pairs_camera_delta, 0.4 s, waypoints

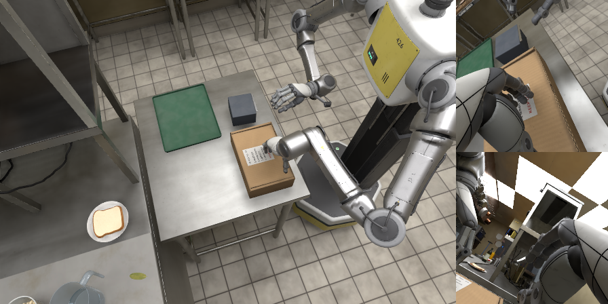R 209 -181 1234, -76 59 27, -49 -26 -83, 42, tips 14 21 134, 24 80 136, 6 80 135, -12 81 131. L 201 26 1179, 12 62 78, 41 68 -60, 98, tips 9 6 134, 25 -109 135, 8 -107 136, -11 -109 132. Base. Camera 1190, -5 -47 -88

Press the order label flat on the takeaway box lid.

R: position x=-19 y=-51 z=+6 rotation rx=-0.2 ry=+0.0 rz=+0.6 grip=+1 thumb thumb_x=+0 thumb_y=+0 thumb_z=+0 index index_x=+0 index_y=+0 index_z=+0 middle middle_x=+0 middle_y=+0 middle_z=+0 ring ring_x=+0 ring_y=+0 ring_z=+0 | L: position x=-13 y=+17 z=-61 rotation rx=-0.2 ry=+0.4 rz=-0.1 grip=+1 thumb thumb_x=+0 thumb_y=+0 thumb_z=+0 index index_x=-1 index_y=+1 index_z=+1 middle middle_x=-2 middle_y=-1 middle_z=-1 ring ring_x=+0 ring_y=+0 ring_z=+0 | base forward=+0 left=+0 turn_left=+0.0
